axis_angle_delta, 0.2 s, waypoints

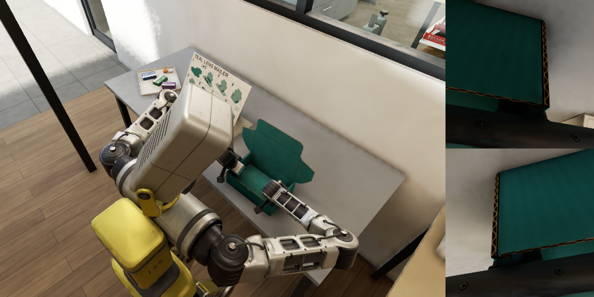R 463 -151 801, 44 -2 -90, 4 100 -1, 9. L 474 83 803, 46 -1 -89, 3 100 0, 9. Base. Camera -140 -371 1791, 50 45 -74, 67 -74 0

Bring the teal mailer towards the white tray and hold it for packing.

right position: 0.1 0.1 -0.2; rotation: 0.29 -0.94 0.18 0.6; gripper: 0.0
left position: -0.2 0.1 -1.7; rotation: -0.01 -0.97 -0.22 1.2; gripper: 0.0
base: 0.0 0.0 0.0
